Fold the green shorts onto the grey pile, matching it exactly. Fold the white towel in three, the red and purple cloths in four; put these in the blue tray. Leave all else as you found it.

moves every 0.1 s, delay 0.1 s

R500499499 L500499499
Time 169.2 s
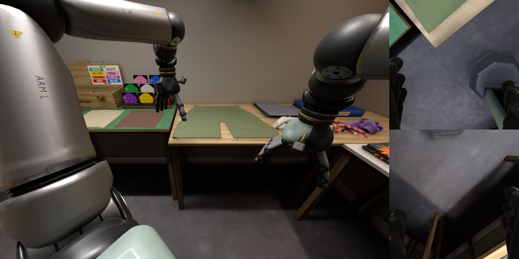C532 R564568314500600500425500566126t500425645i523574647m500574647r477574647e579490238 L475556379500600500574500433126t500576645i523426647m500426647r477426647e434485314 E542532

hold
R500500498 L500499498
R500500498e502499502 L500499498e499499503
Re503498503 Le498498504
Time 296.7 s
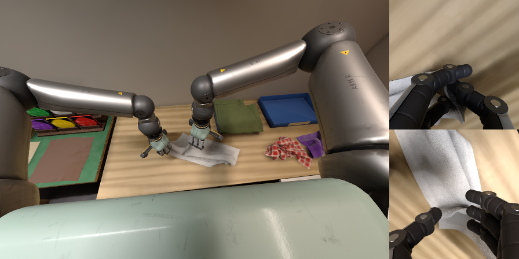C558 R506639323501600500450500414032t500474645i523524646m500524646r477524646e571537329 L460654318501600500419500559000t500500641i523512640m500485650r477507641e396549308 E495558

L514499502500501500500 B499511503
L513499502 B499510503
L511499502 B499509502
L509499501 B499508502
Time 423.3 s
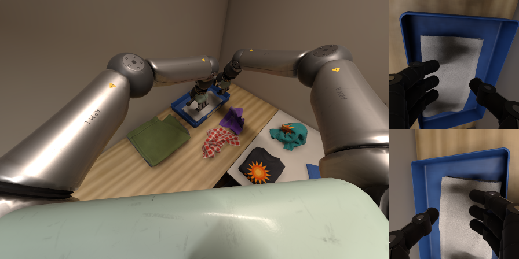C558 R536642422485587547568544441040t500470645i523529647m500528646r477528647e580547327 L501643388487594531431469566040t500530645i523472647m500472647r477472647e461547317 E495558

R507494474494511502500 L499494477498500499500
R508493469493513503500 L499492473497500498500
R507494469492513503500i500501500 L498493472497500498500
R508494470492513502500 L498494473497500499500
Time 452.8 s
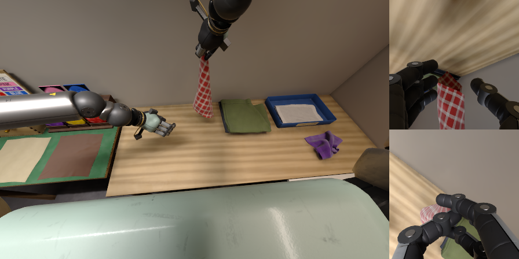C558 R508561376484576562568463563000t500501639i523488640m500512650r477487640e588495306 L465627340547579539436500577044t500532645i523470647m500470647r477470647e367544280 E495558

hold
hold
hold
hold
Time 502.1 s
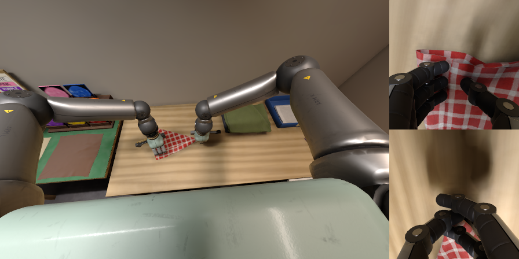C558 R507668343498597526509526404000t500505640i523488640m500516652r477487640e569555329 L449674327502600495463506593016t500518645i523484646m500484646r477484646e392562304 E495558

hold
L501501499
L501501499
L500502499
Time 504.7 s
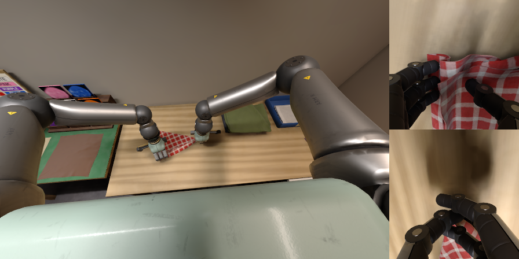C558 R507668343498597526509526404000t500504640i523488640m500516652r477487640e569555329 L451675322502600495463505593033t500524643i523473645m500473646r477473646e392563304 E495558

Lt500502502m500500501
Li500500501
Lt500502501
Lt500501501m500501500
hold
Lt500502501
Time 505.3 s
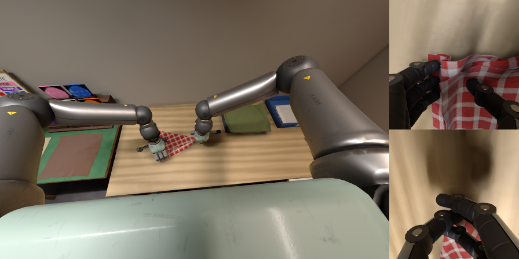C558 R507668343498597526509526404000t500505640i523488640m500516652r477487640e569555330 L451675322502600496463505593034t500525644i523473646m500474646r477474647e392563304 E495558

Lt500513504i500489503m500489503r500489503
Lt500534505i500469504m500469504r500469504
Lt500545502i500456500m500455500r500455500
L499503499t500545498i500462496m500461496r500461496
L498504501t500540493i500478495m500478495r500478495
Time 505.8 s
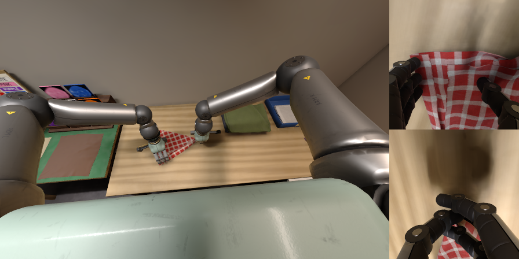C558 R507668343498597526508526404000t500504640i523488640m500516652r477487640e569555330 L451674322501600497463504593104t500556650i523434649m500434649r477434649e391563304 E495558

L498504501t500529491i500492498m500492498
L499504500t500521490r500498499
Lt500511493
Lt500505497
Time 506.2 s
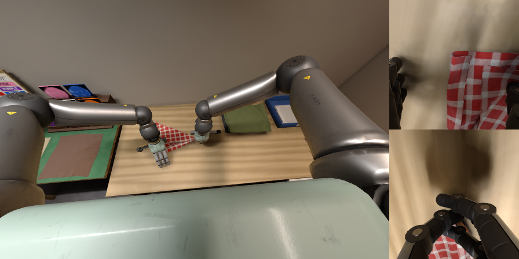C558 R507668343498597526509526404000t500504640i523488640m500516652r477487640e569555329 L451675322502600496463505593126t500584640i523426647m500426647r477426646e392563303 E495558

Lt500500499
Lt500493504
Lt500491505
L501500499t500491506
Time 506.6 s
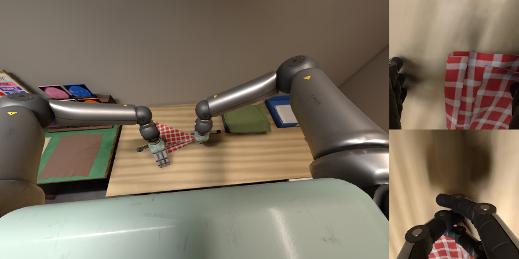C558 R507668343498597526509526404000t500505640i523488640m500516652r477487640e569555329 L451675322502600495463505593126t500582641i523426647m500426647r477426646e392563303 E495558

Lt500491505
Lt500491505
Lt500490505
Lt500490504
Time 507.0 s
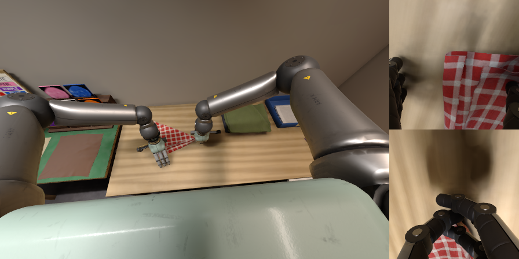C558 R507668343498597526509526404000t500504640i523488640m500516652r477487640e569555330 L451675322501600497463504593126t500579644i523426647m500426647r477426646e392563304 E495558

L500501497t500490504
L500501497t500490504
hold
L501501497t500492503
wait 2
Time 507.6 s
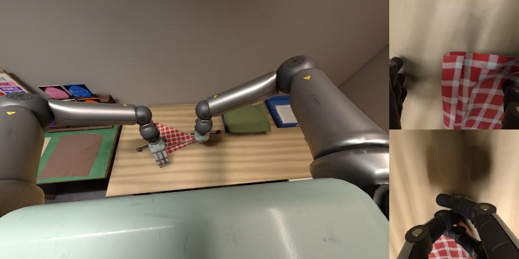C558 R507668343498597526509526404000t500505640i523488640m500516652r477487640e569555329 L451674322501600497463503593126t500575645i523426647m500426647r477426646e392563304 E495558

L500501498
Lt500494502
L500501497
hold
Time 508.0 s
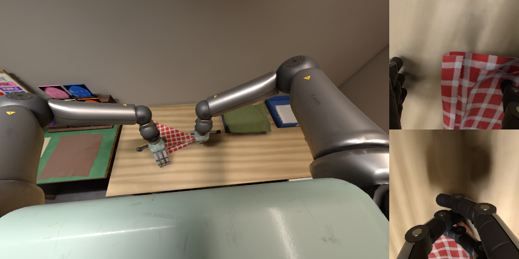C558 R507668343498597526509526404000t500504640i523488640m500516652r477487640e569555329 L451674322501600497463504593126t500573646i523426647m500426647r477426646e392563303 E495558

L501500497t500496501
Lt500497501
L501501498
Lt500499501
Lt500499500
Lt500499500
Lt500501500
L500499499500500500500t500499500i500502500m500502500r500503501
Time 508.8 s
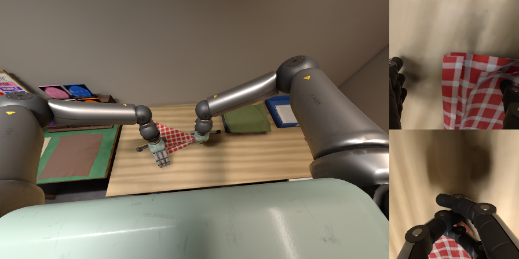C558 R507668343498597526509526404000t500505640i523488640m500516652r477487640e569555330 L451674322502600496463504593126t500573646i523426647m500426647r477426646e392563304 E495558

L500496499499499500500t500496499i500505500m500506500r500506500
L500493498498498499500t500493499i500508500m500508500r500509500
L500491498499498499500t500491499i500510500m500510500r500510500
L500490498499498500500t500491499i500511499m500510499r500510499
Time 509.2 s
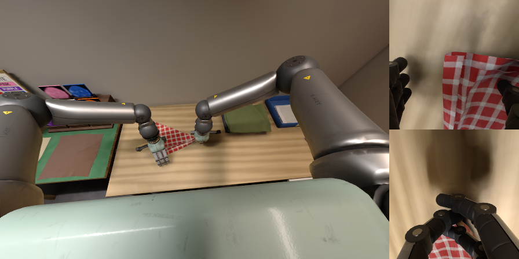C558 R507668343498597526509526404000t500504640i523488640m500516652r477487640e569555329 L451672321502600495461505592114t500567645i523434647m500435647r477435647e391562303 E495558

L500490498499497500500t500492500i500510500m500510500r500511500
L500490499500497500500t500494500i500510500m500510500r500511500
L499492499500495500500t500494500i500510500m500510500r500511500
L498495499500493500500t500494500i500511500m500511500r500511500
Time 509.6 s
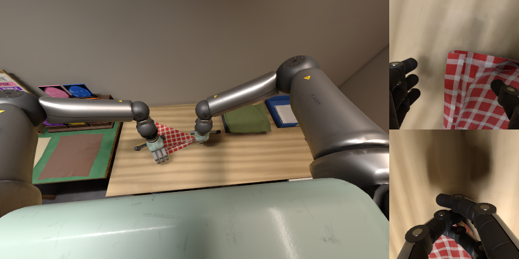C558 R507668343498597526509526404000t500504640i523488640m500516652r477487640e569555329 L451668321503600495456506590094t500559645i523447647m500447647r477449647e389560302 E495558

L498496498500492500500t500493500i500511500m500511500r500512500
L499496498500491500500t500492500i500511500m500511500r500512500
L499496499500491500500t500491500i500511500m500511500r500512500
L498496499500491500500t500490500i500512500m500512500r500512500
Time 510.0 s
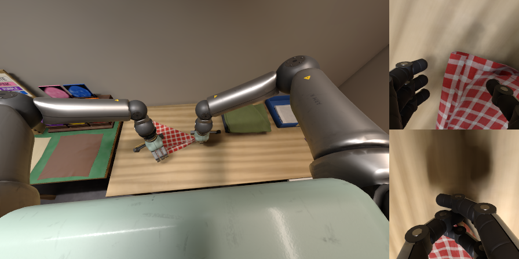C558 R507668343498597526509526404000t500505640i523488640m500516652r477487640e569555329 L450666321504600495445506583073t500551645i523460647m500460647r477462647e387560301 E495558

L498496499500491500500t500490500i500511500m500512500r500505500
L499496498500492500500t500490500i500505500m500505500r500505500
L499498498500491501500t500491500i500505500m500505500r500503500
L499499499500490501500t500490500r500503500
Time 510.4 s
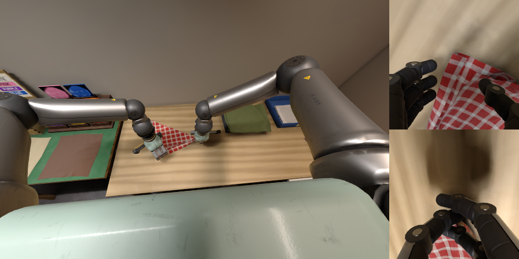C558 R507668343498597526509526404000t500504640i523488640m500516652r477487640e569555329 L449665321504600495434506575053t500540646i523469647m500469647r477469647e386560300 E495558

L499500499500491500500t500497500i500501500m500502500r500501500
L499500499500491500500t500493498i500505499m500505499r500505499
L499500498500490500500t500498500i500501500m500500499r500501500
L499500498500490500500t500495500
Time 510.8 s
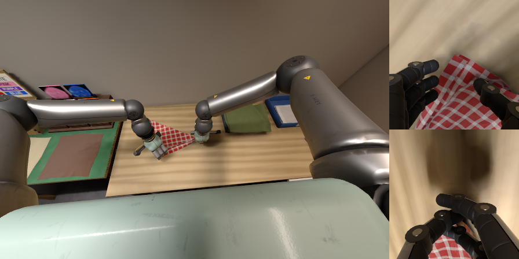C558 R507668343498597526509526404000t500505640i523488640m500516652r477487640e569555329 L448666320504600496424506564043t500534645i523473647m500473646r477473646e385561299 E495558

L499501498500490500500t500494499i500502500m500501500r500502500
L499501499500491500500t500487497i500506499m500506499r500506499
L500502499500492500500t500498500i500499500m500499500r500499500
L501503499500492500500e501500501
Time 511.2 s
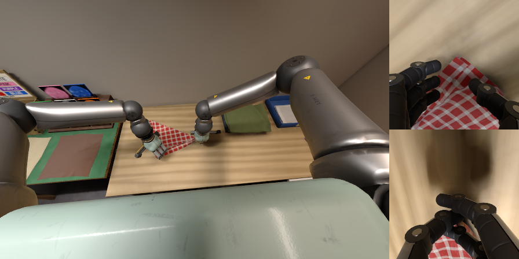C558 R507668343498597526509526404000t500504640i523488640m500516652r477487640e569555329 L448666320505600496416506553033t500526644i523476646m500475646r477475646e384562298 E495558

L501503499500492500500m500496501
L501503500501492501500
L500504499501492501500
L500504499500493500500t500501500
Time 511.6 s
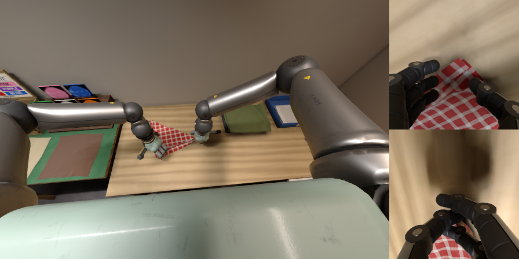C558 R507668343498597526509526404000t500504640i523488640m500516652r477487640e569555329 L448668320505600497410505542040t500529645i523472647m500471647r477472646e384563298 E495558

hold
L501500499500499500500
hold
hold
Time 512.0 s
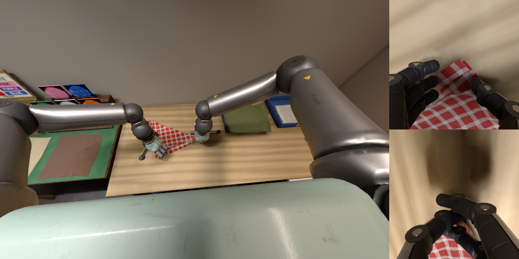C558 R507668343498597526509526404000t500505640i523488640m500516652r477487640e569555329 L448669320505600497408506539041t500530645i523472647m500471647r477472646e384564297 E495558

L501503500
L501506500
L501507501501500500500
L502507501
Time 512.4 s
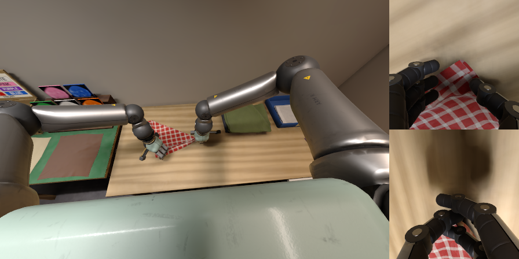C558 R507668343498597526509526404000t500504640i523488640m500516652r477487640e569555329 L448671321505600497408506539041t500530645i523472647m500471647r477472646e385565298 E495558

hold
L501501499
hold
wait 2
L500501499
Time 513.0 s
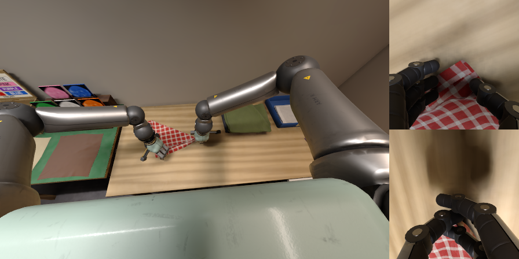C558 R507668343498597526509526404000t500505640i523488640m500516652r477487640e569555329 L448673321505600498408506539041t500530645i523472647m500471647r477472646e385566298 E495558

L501502499
L501503499
L501502499
L500502499
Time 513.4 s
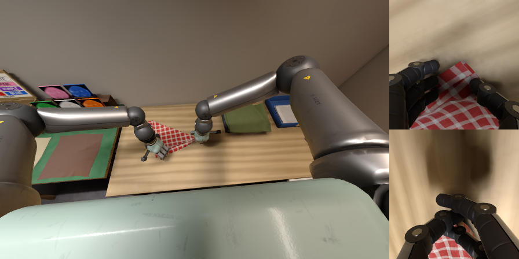C558 R507668343498597526509526404000t500504640i523488640m500516652r477487640e569555329 L448674321505600498408506539041t500530645i523472647m500471647r477472646e385567298 E495558

L501502499
L501503499
hold
hold
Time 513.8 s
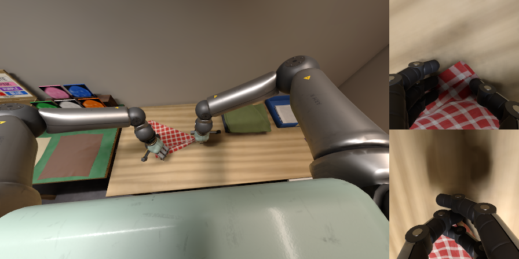C558 R507668343498597526509526404000t500504640i523488640m500516652r477487640e569555330 L448675321505600498408505539041t500530645i523472647m500471647r477472646e386567298 E495558

hold
Lt500501501
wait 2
Lt500498501i500504500m500504500r500503500
Lt500496500i500505500m500505500r500505500
Lt500495500i500505500m500505500
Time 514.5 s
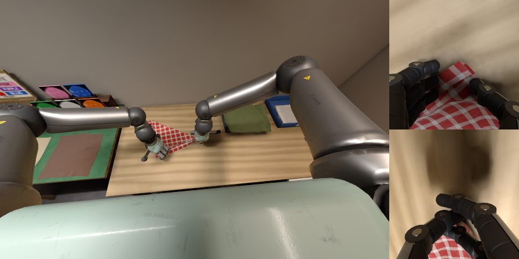C558 R507668343498597526509526404000t500504640i523488640m500516652r477487640e569555330 L448675321504600498408505539038t500529645i523474647m500474647r477474646e386567298 E495558

L501502499i500505500m500505500r500505500
Lt500496500i500505500m500505500r500504500
Lt500496500i500505500m500505500r500504500
Lt500496500i500505500m500505500r500504500
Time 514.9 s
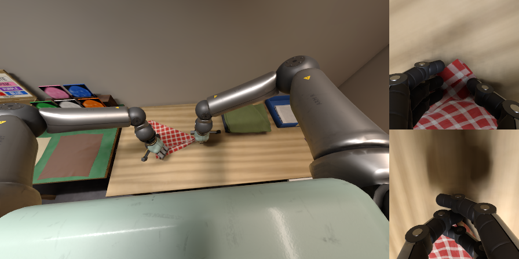C558 R507668343498597526509526404000t500504640i523488640m500516652r477487640e569555330 L448675321504600498408505539028t500525645i523480647m500479647r477479646e386567298 E495558

Lt500496500i500505500m500505500r500504500
Lt500496500i500505500m500505500r500504500
Lt500496500i500505500m500505500r500504500
Lt500496501i500505500m500506500r500505500
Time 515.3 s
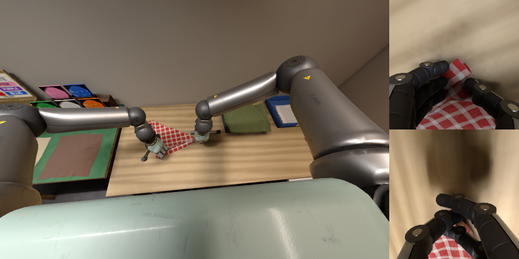C558 R507668343498597526509526404000t500505640i523488640m500516652r477487640e569555330 L448675321505600498408505539019t500522644i523486647m500485647r477483646e386567298 E495558

Li500505500m500506500
L500503498t500496501i500506500m500506500r500505500
Lt500496500i500506500m500506500r500505500
L501502498t500495500i500506499m500506499r500505500
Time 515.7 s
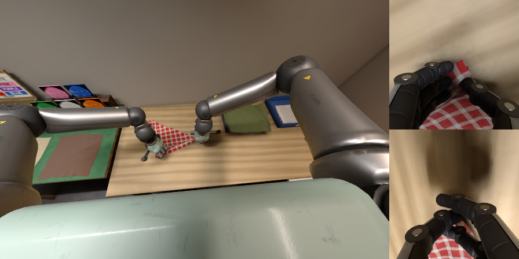C558 R507668343498597526509526404000t500504640i523488640m500516652r477487640e569555330 L448675322505600498408505539009t500518645i523492647m500491647r477488647e386567298 E495558

Lt500496500i500506499m500506499r500505500
Lt500496501i500505500m500506500r500505500
Lt500496500i500505500m500505500r500505500
L500503498t500496500m500505500r500505500
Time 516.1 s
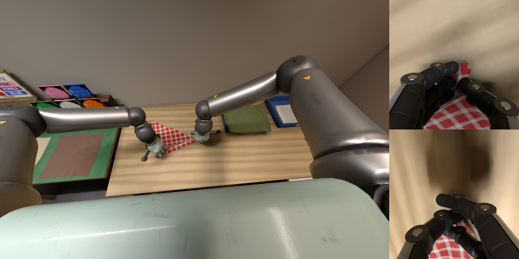C558 R507668343498597526509526404000t500504640i523488640m500516652r477487640e569555330 L449674321505600498408505539001t500514645i523498647m500495647r477493647e386567298 E495558

Lt500495500r500506500
L499503498t500499500i500501500m500502499r500501500
L499503498t500489495i500506497m500508496r500506497
Lt500479489i500511494m500514493r500511494
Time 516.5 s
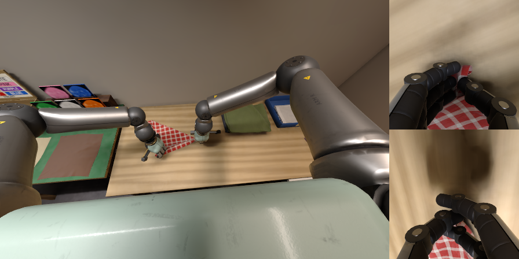C558 R507668343498597526509526404000t500505640i523488640m500517652r477487640e569555330 L449674321505600498408505539000t500513645i523500647m500496648r477496647e386567298 E495558

L500502498t500472484i500515492m500518491r500514492
Lt500474485i500511494r500512494
L499502498
Li500502499r500503499
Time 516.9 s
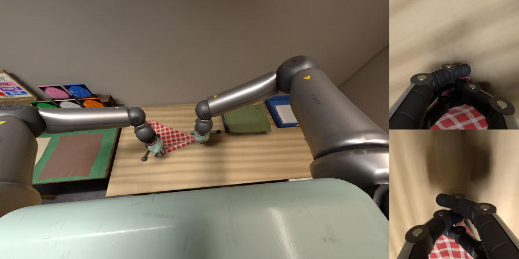C558 R507668343498597526509526404000t500504640i523488640m500516652r477487640e569555330 L449675321505600498408506539000t500508644i523512640m500494647r477509640e386567298 E495558

L500503498t500478487
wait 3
L500502498
hold
hold
L500503498
hold
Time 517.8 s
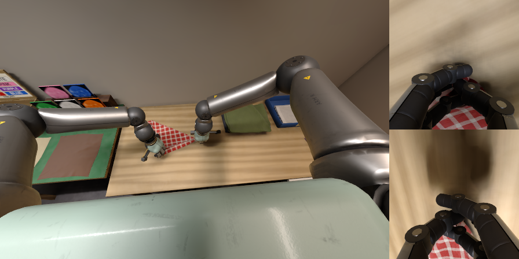C558 R507668343498597526509526404000t500505640i523488640m500516652r477487640e569555330 L449675321505600498408506539000t500508643i523513640m500494647r477510640e385567298 E495558

hold
hold
hold
L500502498
hold
hold
L501503498
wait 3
